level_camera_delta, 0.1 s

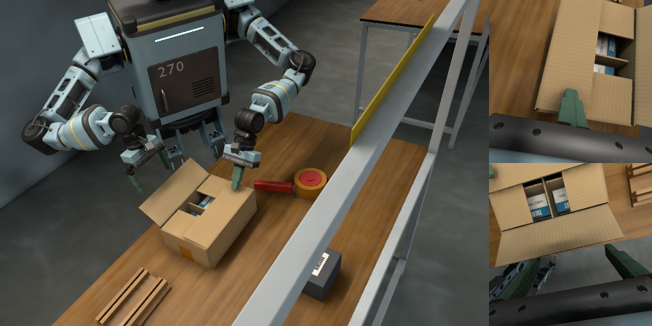R -355 784 885, 19 97 -12, -54 0 -84, 110. L -113 849 891, -29 84 -46, -84 0 54, 0. Base. Camera 967, -6 65 76, 100 10 0

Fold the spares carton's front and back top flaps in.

R483525511501500500500 L500503500501500500501 B500500500
